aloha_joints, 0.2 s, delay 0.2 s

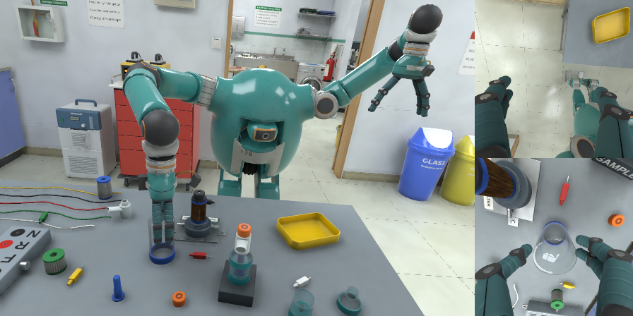R joints 123 57 -102 61 112 -80 11, 647 -266 83, -1 -1 -100, 97 26 -1, 67, tips 0 -43 145, 12 42 146, -12 42 146. L joints 34 134 15 100 -44 101 -62, 376 357 337, 0 0 -100, 0 -100 0, 126, tips 0 75 145, 12 -74 147, -12 -74 147. Torso joints 386. Base. Camera 1200 -143 500, -92 5 -39, 2 100 8
[0.596, 2.336, 0.269, 1.741, -0.763, 1.762, -1.089, 1.00, 0.000, 0.075, 0.145, 0.012, -0.074, 0.147, -0.012, -0.074, 0.147, 2.145, 1.000, -1.781, 1.070, 1.961, -1.398, 0.199, 0.53, 0.000, -0.043, 0.145, 0.012, 0.042, 0.146, -0.012, 0.042, 0.146, 0.386, 0.000, 0.000, 0.000]

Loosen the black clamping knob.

[0.601, 2.338, 0.271, 1.738, -0.761, 1.766, -1.089, 1.00, 0.000, 0.075, 0.145, 0.012, -0.074, 0.147, -0.012, -0.074, 0.147, 2.273, 1.018, -1.864, 1.090, 2.037, -1.438, 0.810, 0.54, 0.000, -0.043, 0.145, 0.012, 0.042, 0.146, -0.012, 0.042, 0.146, 0.384, 0.000, 0.000, 0.000]
